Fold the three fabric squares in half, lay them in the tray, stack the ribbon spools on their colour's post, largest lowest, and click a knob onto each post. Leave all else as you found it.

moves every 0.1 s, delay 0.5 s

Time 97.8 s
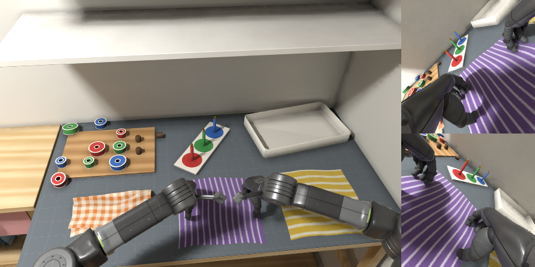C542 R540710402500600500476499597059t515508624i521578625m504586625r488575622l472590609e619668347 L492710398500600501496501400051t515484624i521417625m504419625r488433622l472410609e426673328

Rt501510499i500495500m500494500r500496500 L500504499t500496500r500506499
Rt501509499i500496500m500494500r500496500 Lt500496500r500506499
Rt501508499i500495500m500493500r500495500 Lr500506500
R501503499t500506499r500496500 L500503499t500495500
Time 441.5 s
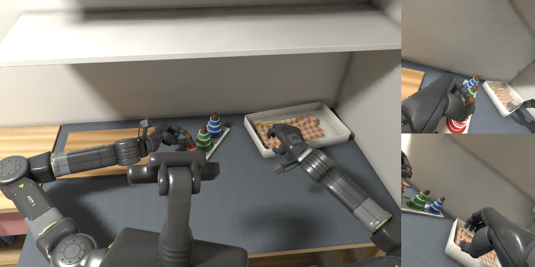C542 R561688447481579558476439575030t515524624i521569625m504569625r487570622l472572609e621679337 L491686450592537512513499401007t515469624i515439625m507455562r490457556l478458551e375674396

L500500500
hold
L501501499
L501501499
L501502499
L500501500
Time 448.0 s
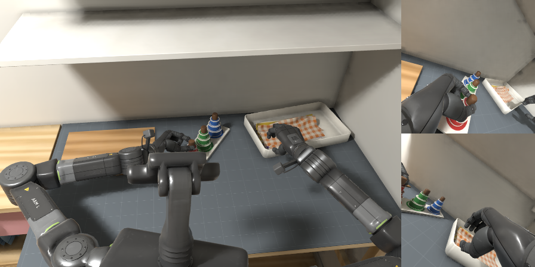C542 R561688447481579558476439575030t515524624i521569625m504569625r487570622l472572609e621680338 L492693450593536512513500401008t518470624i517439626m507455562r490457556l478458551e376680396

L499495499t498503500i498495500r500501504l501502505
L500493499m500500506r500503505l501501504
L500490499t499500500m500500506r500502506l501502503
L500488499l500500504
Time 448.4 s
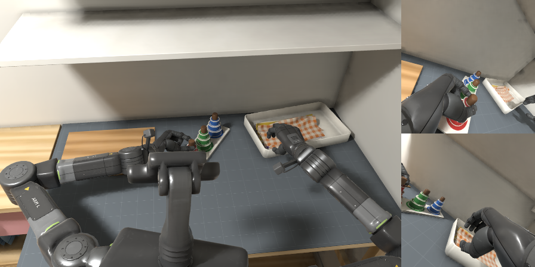C542 R561687447481579558476439575030t515524624i521569625m504569625r487570622l472572609e621679337 L492693450592536512513500401013t518473624i518436626m507455563r490457556l478459551e376680396

L500487499t499499500i499500500r500500503
L500488499m499500502r500500502
L500489499
L499491500l501500501
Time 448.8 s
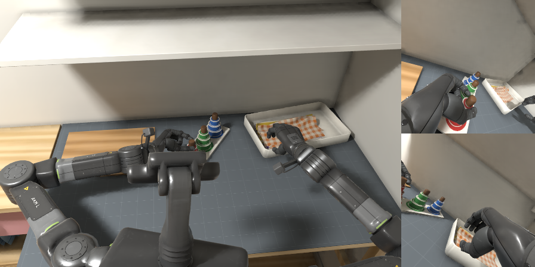C542 R561687447481579558476439575030t515524624i521569625m504569625r487570622l472572609e621679337 L492691450592536512513500401018t516477624i516431626m507456571r490460562l479461556e376679396

hold
hold
L500499499
hold
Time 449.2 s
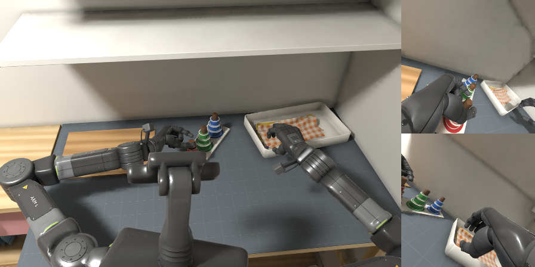C542 R561687447481579558476439575030t515524624i521569625m504569625r487570622l472572609e621679337 L492687449592536512513500401017t515476624i515430626m506456574r490460566l478461559e376676396

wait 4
L500500499
hold
L500499499
hold
hold
Lt500495500i500507500
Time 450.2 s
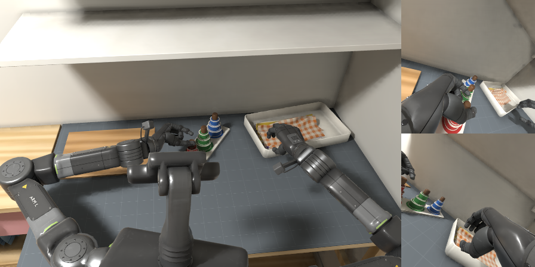C542 R561687447481579558476439575030t515524624i521569625m504569625r487570622l472572609e621679337 L492685450592536512513500401017t515476624i515430626m506456574r490460566l479461560e376676397

hold
Lt500495500i500507500
Lt500495500i501507500
Lt500496500i501507500
Lt500495500i501507500
Lt500495500i501507499
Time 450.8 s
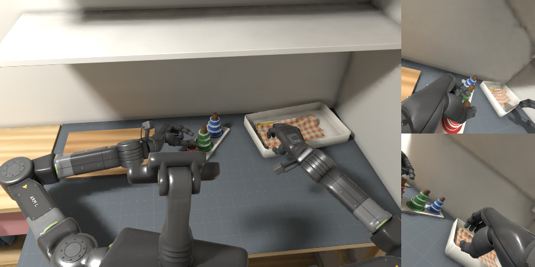C542 R561687447481579558476439575030t515524624i521569625m504569625r487570622l472572609e621679337 L492685450592536512513500401011t515472624i515435626m506456574r490460566l479461560e376676397

Lt500495500i501506499
Lt500495500
Lt500495500
Lt500495500i500501500
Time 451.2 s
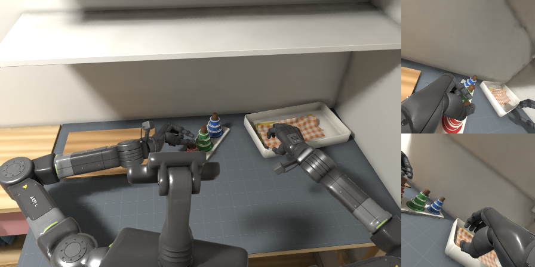C542 R561687447481579558476439575030t515524624i521569625m504569625r487570622l472572609e621679337 L492685450592536512513500401002t515467625i516443626m506456575r490460566l479461560e376676397

L499500499t500494498i500506498m500500499
Lt501487495i502514495m501500497r500500497l500500498
Lt500495498i501507498l500500497
Li501505498m500500497r500500497
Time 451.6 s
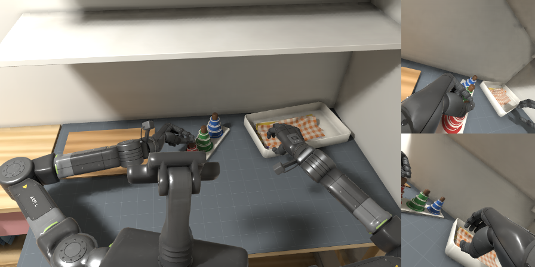C542 R561687447481579558476439575030t515524624i521569625m504569625r487570622l472572609e621679337 L492686450592536512513500401000t515461625i517448626m506456575r490460566l479461560e376676397

Lt501496499i501504499m500500497r500500497l500500498
Lt500497499i500501500m500500497r500499498
Lt500497499i500499500m500500501r500499501l500500501
Lt500494498i500502499r500500502
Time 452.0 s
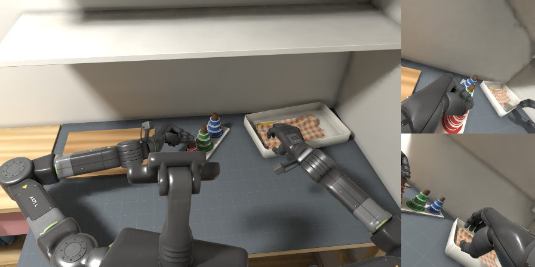C542 R561687447481579558476439575030t515524624i521569625m504569625r487570622l472572609e621679337 L492686450592536512513500401000t515460624i517450625m507456572r490460564l479461558e376676396

Lm500500501r500500501l500500501
Lt500497499i500499500m500500501r500500501
Lm500500501l501500501
Lm500500502r500500502
L500501499l500500501
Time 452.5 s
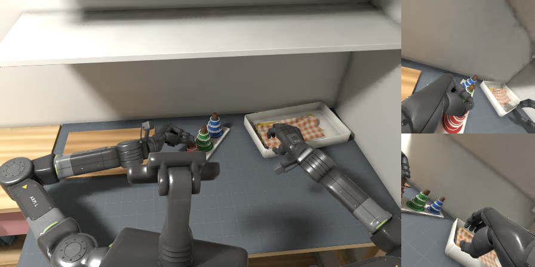C542 R561687447481579558476439575030t515524624i521569625m504569625r487570622l472572609e621679337 L492686450592536512513500401000t514461625i517450625m506456571r490459563l479461557e376676396

L500504499
L500507499
L499508499
L499509500t499494498i500501500
L499509500t499490497i501505498m500500499r500500499
Lt500484494i502512495m500500497r500500497l501500498
Lt500476490i503521490
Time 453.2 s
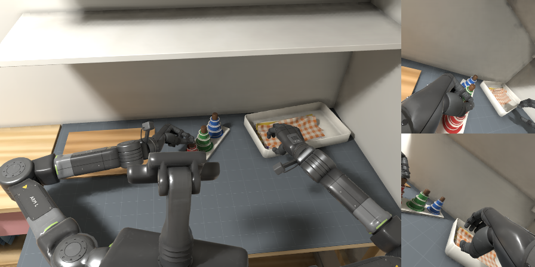C542 R561687447481579558476439575030t515524624i521569625m504569625r487570622l472572609e621679337 L492687450592536512513500401000t515462625i517451625m506456573r490459565l478461558e376677396

Li503523489m500500497r500500497l501499497
Lm500500497r500500497
Lm500500497l500500498
Li504523489m500500497r499500497l500500498
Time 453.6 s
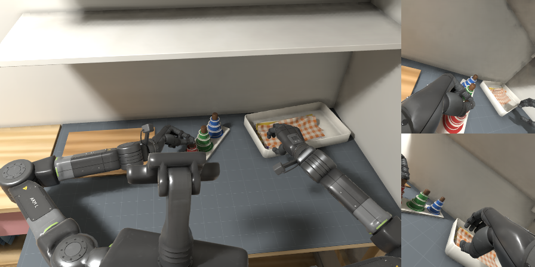C542 R561687446481579558476439575030t515524624i521569625m504569625r487570622l472572609e621679337 L492688449593535512513501401000t517460625i518449625m506456572r490459564l478461558e376678396

Lt501476491m500500497l500500498
L499500500500500500500t500478491i503521490
L499500500499500501500t499491496i501507496m500500502r500500502l501500502
L499500500498499501500t498509499i498488500m500500506r500500504l501502503
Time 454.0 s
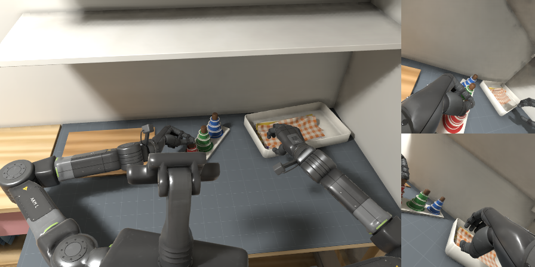C542 R561688446481579558476439575030t515524624i521569625m504569625r487570622l472572609e621680338 L493687449593535512512501401000t517460624i517450625m506456567r491459560l479460554e376678396

L499498499t498517500i498479501m500499507l500501505
L499496499i498479501m500500506r500500502
Lt498514500i498484500m500500502r500500502l500500503
Lt499505500i499495500m500500502r500500502
Lt500501500i500499500m500500501r500500502
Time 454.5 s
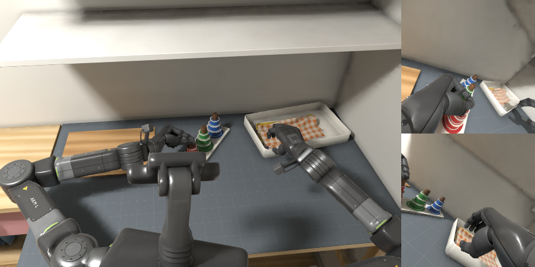C542 R561688447481579558476439575030t515524624i521569625m504569625r487570622l472572609e621680338 L492687450593535512512500401000t517461624i517449624m506456568r490460561l479460555e376678396

Li500501500r500500502
Lr500500502
Li500501500
hold
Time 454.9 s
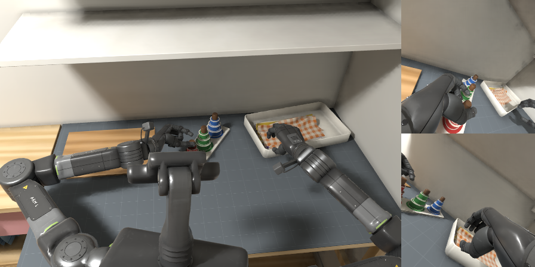C542 R561687447481579558476439575030t515524624i521569625m504569625r487570622l472572609e621679337 L492687450592536512513499401022t515478624i515427625m506456573r490460564l478461559e376677397

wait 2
L499501499
L499503499
L499505499
L500505499
L500506499
L500506499
L499505499
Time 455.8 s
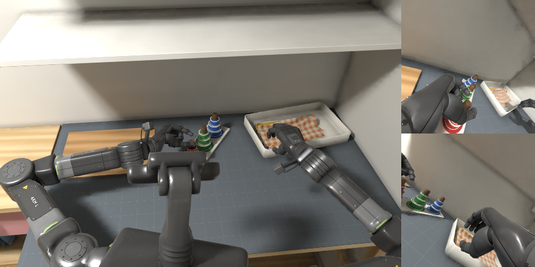C542 R561687447481579558476439575030t515524624i521569625m504569625r487570622l472572609e621679337 L492687450592536512513500401020t515478624i515428625m506456574r490460566l479461559e376677396

L499504499
L499503499
hold
hold
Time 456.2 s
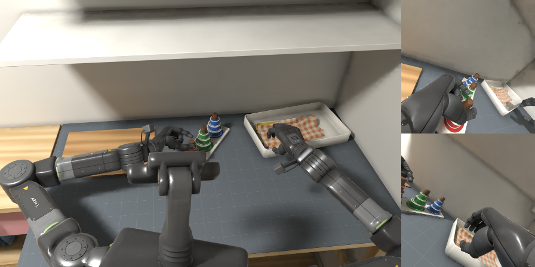C542 R561687447481579558476439575030t515524624i521569625m504569625r487570622l472572609e621679337 L492690450592536512513500401020t515478624i515428625m506456574r490460566l479461559e376679396

hold
Lt500496500i500503500
Lt500495500i500505500
Lt500495500
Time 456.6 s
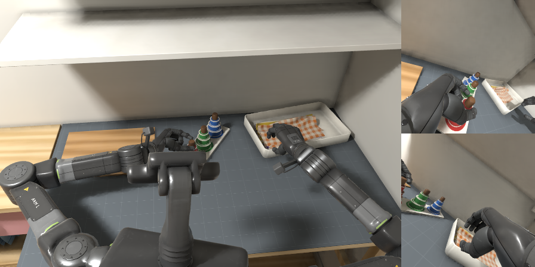C542 R561687447481579558476439575030t515524624i521569625m504569625r487570622l472572609e621679337 L492691450593536512513499401020t515478624i515428625m506456574r490460566l479461559e376680396

Lt500495500i500505500
Lt500495500i500505500
Lt500501500i500505500
Lt500501500i500505500
Lt500498500i500501500
L500499499t501491498i501506498m500500499r500500499l500500499
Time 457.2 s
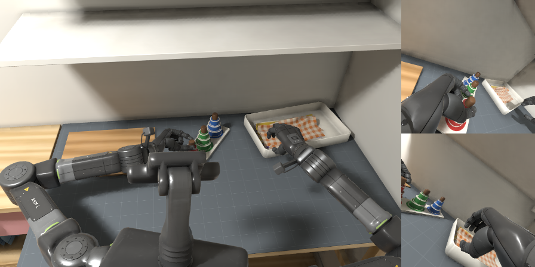C542 R561687447481579558476439575030t515524624i521569625m504569625r487570622l472572609e621679337 L492691450592536512513499401013t515473625i515433625m506456574r490460566l479461559e376680396

Lt501488497i501509497m500500497r500500497l501500497
Lt501491498i501507498
Lt501491498i501508498m500500497r500500497l501499497
Lm500500497r500500497l501499497
